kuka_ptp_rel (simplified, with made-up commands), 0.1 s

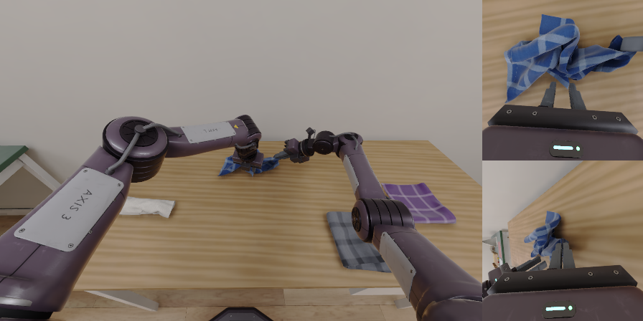R joints 53 15 -2 35 -73 -33 -109, 709 -165 890, 36 64 -68, 1 -73 -68, 2. L joints 93 -5 -120 51 -52 7 -44, 657 -39 871, 32 -10 -94, -30 -96 0, 26. Torso joints 730. Base. Head 0 45. Camera 139 -2 1443, 70 0 -71, 0 -100 0

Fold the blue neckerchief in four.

R: GRIP(3.7)
L: PTP_REL {A1 -0.16, A2 -0.13, A3 -0.05, A4 -0.19, A5 0.08, A6 -0.02, A7 -0.02}
